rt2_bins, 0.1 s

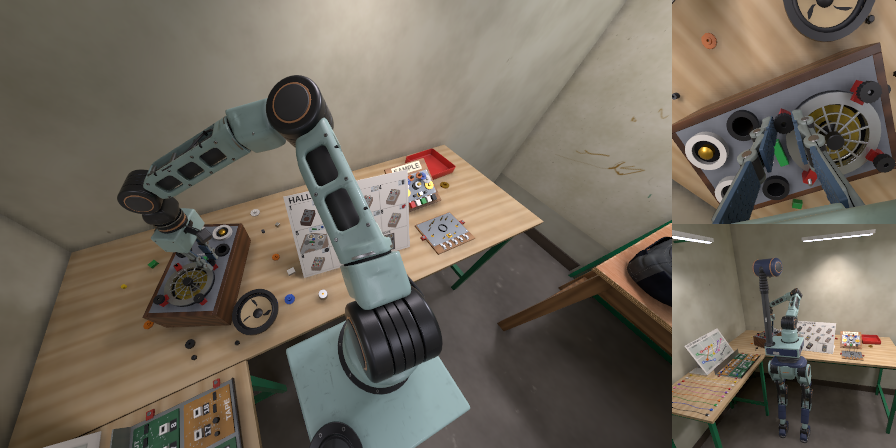R 440 319 955, 0 -1 -100, -88 48 0, 23. Base. Head -24 52. Camera -12 104 1547, 56 -25 -79, -41 -91 0

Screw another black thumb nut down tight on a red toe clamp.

0 128 128 127 128 128 107 231 128 128 128 128 128
